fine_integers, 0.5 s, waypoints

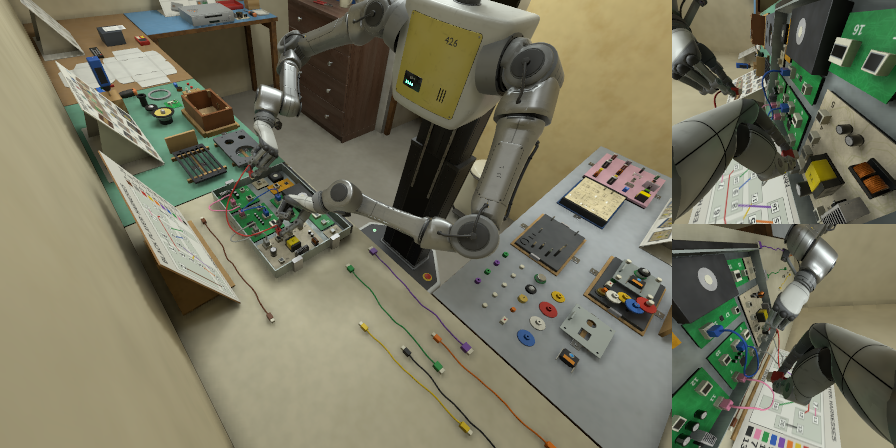R 583 -225 149, 74 4 -67, 0 100 6, 3, tips 16 36 134, 17 61 135, 7 49 68, -11 46 60. L 599 -50 55, 73 -2 -68, 0 100 -4, 4, tips 16 -35 134, 17 -61 136, 7 -49 68, -11 -47 60. Base. Camera 896 491 760, -47 -48 -74, -77 63 7
58303,-22461,14930,260,23109,656,269,1621,3613,13377,1734,6120,13500,711,4884,6793,-1067,4639,5989,59950,-5012,5537,-205,23177,-415,364,1600,-3512,13428,1713,-6125,13559,705,-4866,6756,-1084,-4657,6013,0,0,0

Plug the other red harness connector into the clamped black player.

58302,-22455,14935,260,23107,660,0,2103,7564,11395,2542,2395,11307,705,4827,6822,-1064,4620,6012,59947,-4945,5492,-966,23028,-1130,0,2602,-5584,12741,2006,-4296,12843,698,-4851,6695,-1086,-4695,6015,-1,0,0
